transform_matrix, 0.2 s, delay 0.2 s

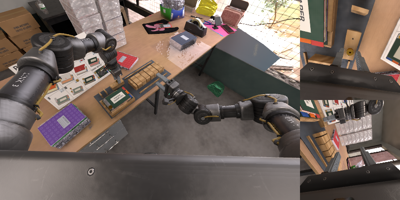R 554 -33 935, 73 68 0, 0 0 100, 60. L 650 238 816, 0 0 -100, 72 70 0, 35. Base. Camera 119 2 1427, 52 1 -85, 2 -100 0
right matrix: -0.679 0.001 0.734 0.554 0.734 -0.001 0.679 -0.033 0.002 1.000 0.000 0.935; gripper: 0.060
left matrix: -0.698 0.716 -0.001 0.650 0.716 0.698 -0.002 0.238 -0.001 -0.002 -1.000 0.816; gripper: 0.035
base: 0.000 0.000 0.000

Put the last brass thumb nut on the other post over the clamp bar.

right matrix: -0.679 0.001 0.734 0.554 0.734 -0.001 0.679 -0.033 0.001 1.000 0.000 0.935
left matrix: -0.697 0.717 0.000 0.650 0.717 0.697 -0.001 0.237 -0.001 -0.001 -1.000 0.812; gripper: 0.000
